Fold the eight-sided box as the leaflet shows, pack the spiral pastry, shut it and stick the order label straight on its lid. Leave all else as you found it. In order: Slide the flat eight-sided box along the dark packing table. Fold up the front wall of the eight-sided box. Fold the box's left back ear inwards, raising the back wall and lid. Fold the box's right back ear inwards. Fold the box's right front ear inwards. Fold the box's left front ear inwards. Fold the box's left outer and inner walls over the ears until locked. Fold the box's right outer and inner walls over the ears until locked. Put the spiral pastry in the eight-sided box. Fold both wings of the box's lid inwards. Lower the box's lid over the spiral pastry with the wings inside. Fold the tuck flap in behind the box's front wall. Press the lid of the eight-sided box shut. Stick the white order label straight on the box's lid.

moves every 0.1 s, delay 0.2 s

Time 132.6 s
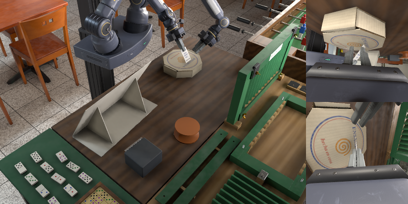C542 R543731614548579461559438448000e466624644 L559738623432564465546500411018e552642666

R491513507 L497500498
R492515505 L488503491500501499500
R493514504 L477507483
R494513503 L469511477
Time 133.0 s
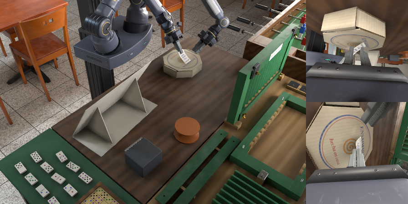C542 R539738617548579461559438448000e465629649 L559738623432564464546500411018e552642666

R496511502 L468514477
R498507501 L475514483
L484512489
R499500500 L492508496500500500500
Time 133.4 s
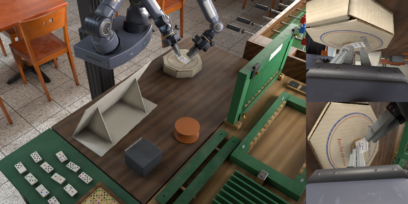C542 R537744619548579461559438448000e465634653 L548742614432565465546500411018e551641662

R499500500500500500512 L496506500
L498506501
hold
hold
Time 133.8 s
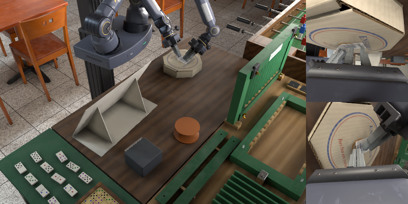C542 R537745619548579460559438449000e465635653 L544745611431564465546500411018e551642660

hold
hold
R498499501
R494496504
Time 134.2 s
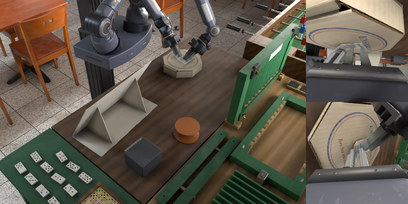C542 R537745619547579460559438449012e465635653 L544745611431563465546500411018e551643660

R489493509 L498506502
R484486513 L494506506
R482482514 L491506509
R488486509e490484494 L492506507
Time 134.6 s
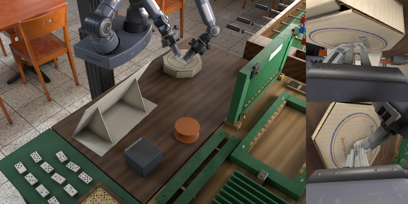C542 R535744621548579461559438449012e463633654 L544745611431563465546500411018e551643660

R495494503e502489490
Re509492488
R499499500500500500512e510493487
R495490503e502487486 L495505505
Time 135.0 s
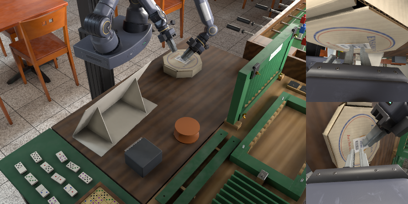C542 R530739625547579460559438449012e459628652 L541745614431563465546500411018e551641661

R489477509501500500532 L489505511
R486468510 L485505514
R488467508500500500500 L485505513
R493472505 L489505510
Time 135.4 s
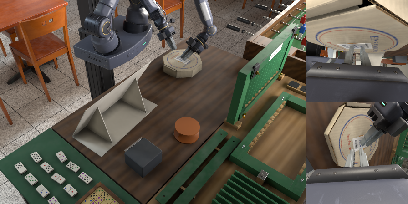C542 R529734626547579461560439448012e459622646 L540745615431563465546500411018e550640662

R496479502 L494504506
R498487500 L497498503
L499489501501500499526
R498498500 L507474505
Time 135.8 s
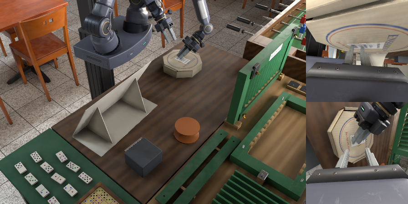C542 R526723629547579461560439448044e453613639 L536745619431564465546500411018e550638665

L518462513
L526459520
L529460523
L525468520
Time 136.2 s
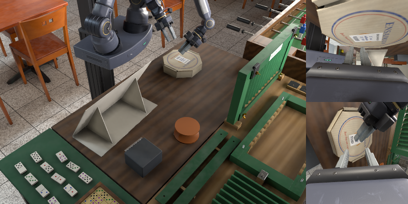C542 R525721629547579461560439448044e452612638 L538738621432564465546500411018e546632668

L518478515
L510487510
hold
R499500500
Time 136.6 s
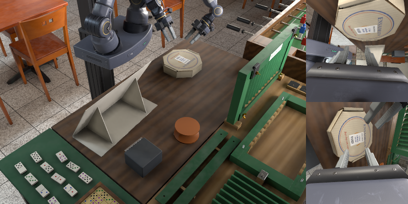C542 R525721629547579461560439448044e452612638 L550723630432565465546500411044e543626674

L499500499
hold
hold
hold
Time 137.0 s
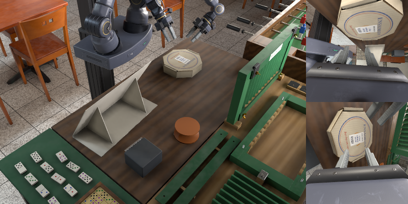C542 R525721629547579461560439448044e452612638 L551721631432564465546500411044e543626674

R498500499 L498499498
hold
hold
hold
hold
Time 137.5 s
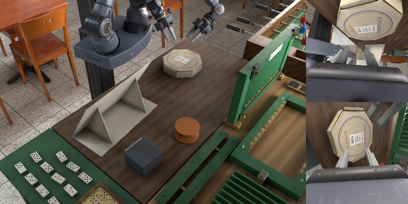C542 R525722629547579461560439448044e452612638 L551721631432564465546500411044e543626674

hold
hold
hold
hold
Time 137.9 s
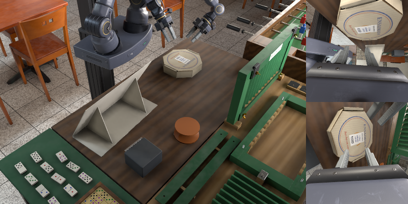C542 R525722629547579461560439448044e452612638 L551721631432564465546500411044e543626674

hold
hold
hold
hold
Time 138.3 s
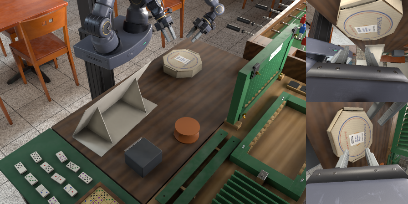C542 R525722629547579461560439448044e452612638 L551721631432564465546500411044e543626674

done
